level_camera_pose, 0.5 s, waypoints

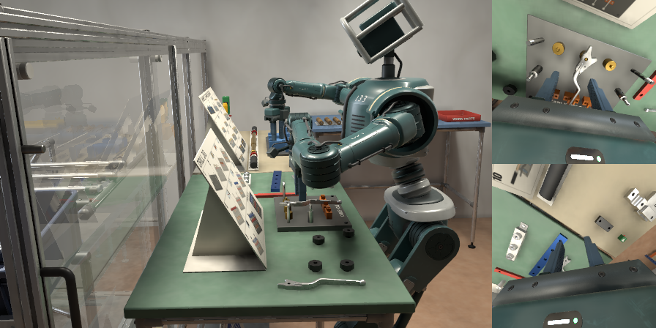R 118 351 1872, 0 100 0, 69 0 73, 38. L 145 417 1305, 1 100 1, -6 0 100, 56. Base. Camera 493, -1 24 97, 100 4 0
R530588718500600500569500573038 L536604576501600501494500600056 B500500500

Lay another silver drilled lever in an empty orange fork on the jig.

R524592723499600501596500529038 L537591535500600500458500591056
